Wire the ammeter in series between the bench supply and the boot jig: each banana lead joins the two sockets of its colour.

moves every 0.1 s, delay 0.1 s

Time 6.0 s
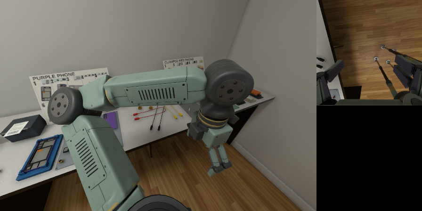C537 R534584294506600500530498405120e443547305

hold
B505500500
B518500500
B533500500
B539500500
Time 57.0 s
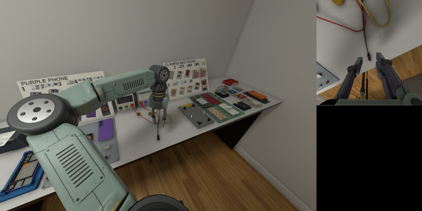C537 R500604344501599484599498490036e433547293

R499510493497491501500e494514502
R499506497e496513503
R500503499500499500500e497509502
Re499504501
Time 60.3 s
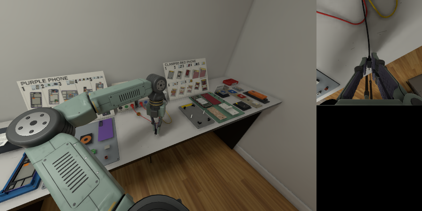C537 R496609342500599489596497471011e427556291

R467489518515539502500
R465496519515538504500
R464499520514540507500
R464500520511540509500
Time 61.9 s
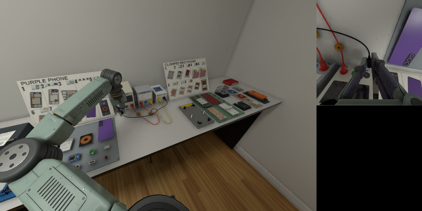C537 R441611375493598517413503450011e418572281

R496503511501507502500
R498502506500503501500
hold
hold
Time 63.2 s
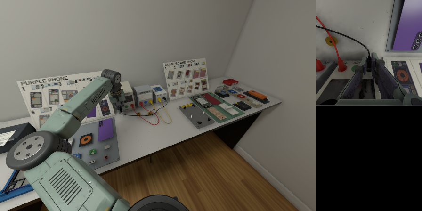C537 R437613384492598519408500461011e420572286

R496500510503500501500
R497500509
R497500509
hold
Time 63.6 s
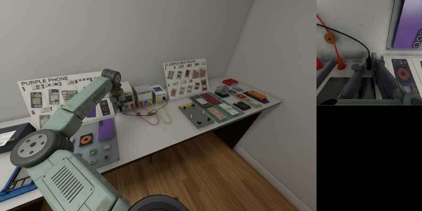C537 R436613385492598519408500461011e421572288

hold
R498500505502501501500
R499500502501501500500
R500500500500501500500
R501500499
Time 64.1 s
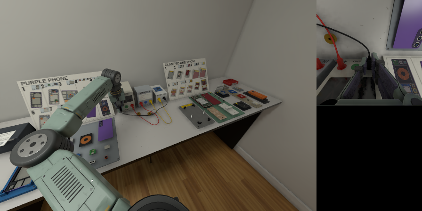C537 R436613385492598519408500461011e421572287

R501500498
R501500499499500499500
hold
hold
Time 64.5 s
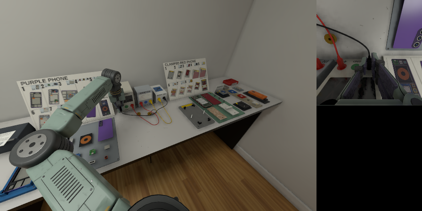C537 R436613385492598518408500461011e421572287

R501500498500500500510
R501500498500500500508
hold
hold
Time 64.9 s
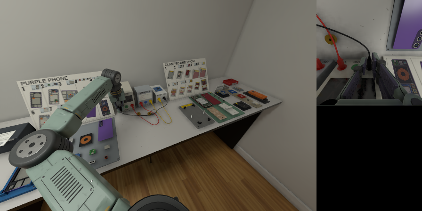C537 R436613384492598519408500461017e421572287

R500498500499500499526
R500490499500500500500
R501479496502500501500e499494497
R505469488504500502500
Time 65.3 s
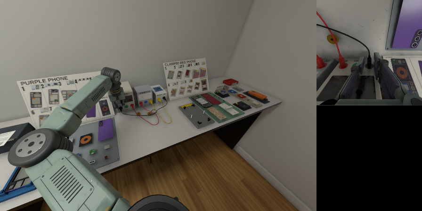C537 R436610384492598519408500461028e421571287

R509464479506500502500
R512464471506500502500
R513470467506500502500
R512477470505500502500
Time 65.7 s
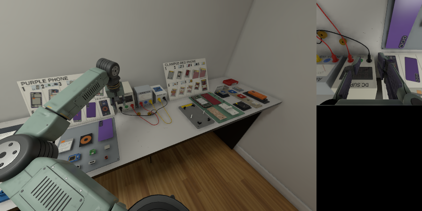C537 R440595375489596527408500461045e418566279

R510483477504500502500
R506490486
R503495493
hold
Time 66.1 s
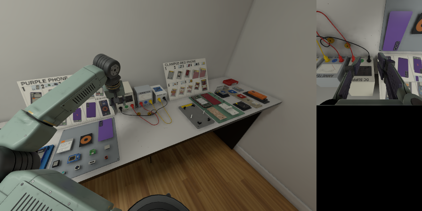C537 R444589366486594532408500461045e415563270

hold
hold
hold
hold
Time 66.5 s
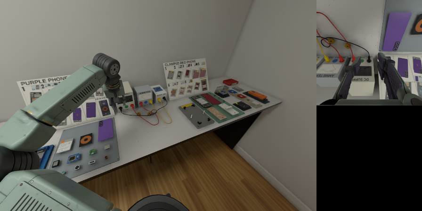C537 R444589366487594532408500461045e415562270

hold
hold
hold
hold
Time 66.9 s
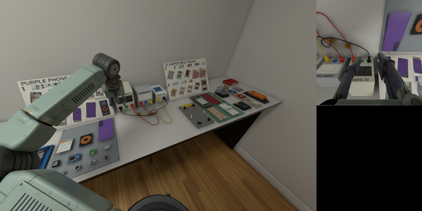C537 R444589366487594532408500461045e415562270

done
